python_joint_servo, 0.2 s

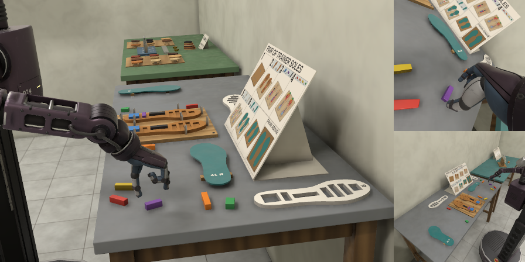R joints 92 63 -108 87 105 -38 -22, 546 -287 48, 0 0 -100, 80 60 0, 33, tips 13 8 105, 13 71 105, 5 37 63, -9 34 56, -18 33 50. Torso joints 609. Base. Camera 825 -1136 502, -19 92 -34, 98 18 -5
arm.servo_j([1.614, 1.105, -1.893, 1.518, 1.838, -0.670, -0.376])
arm.gripper.move(0.033)
arm.move_thumb(0.013, 0.008, 0.105)
arm.move_index(0.013, 0.071, 0.105)
arm.move_middle(0.005, 0.037, 0.063)
arm.move_ring(-0.009, 0.034, 0.056)
arm.move_little(-0.018, 0.033, 0.050)
torso.move(0.609)
base.move(0.000, 0.000, 0.000)

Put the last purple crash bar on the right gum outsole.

arm.servo_j([1.550, 1.091, -1.893, 1.501, 1.829, -0.612, -0.391])
arm.move_index(0.013, 0.072, 0.105)
